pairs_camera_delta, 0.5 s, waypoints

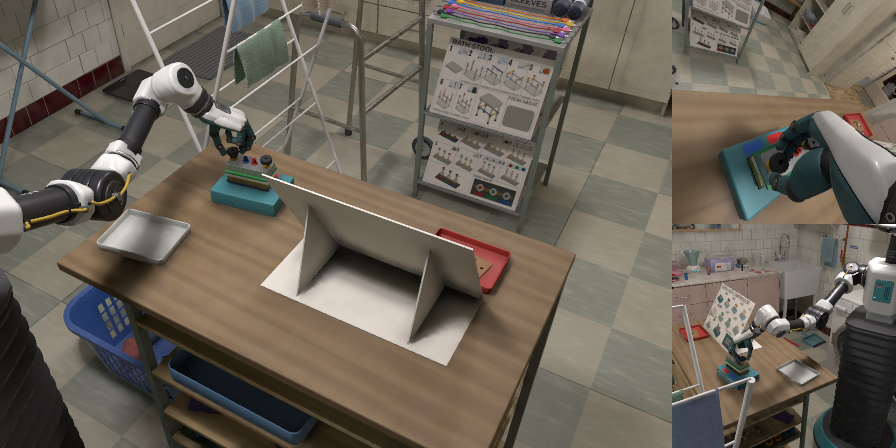R -242 -177 1533, 0 76 65, 96 -19 22, 28, tips 14 25 125, 23 69 125, 6 68 125, -9 40 59, -21 40 53. Base. Camera 993, -1 -76 -65

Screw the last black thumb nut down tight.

position x=+1 y=-1 z=-2 rotation rx=-0.3 ry=-45.4 rz=-38.7 grip=+3 thumb thumb_x=+1 thumb_y=-1 thumb_z=+0 index index_x=+0 index_y=+0 index_z=+0 middle middle_x=+0 middle_y=+3 middle_z=+0 ring ring_x=-1 ring_y=+0 ring_z=+5 little little_x=+0 little_y=+0 little_z=+2 | base forward=+0 left=+0 turn_left=+0.0
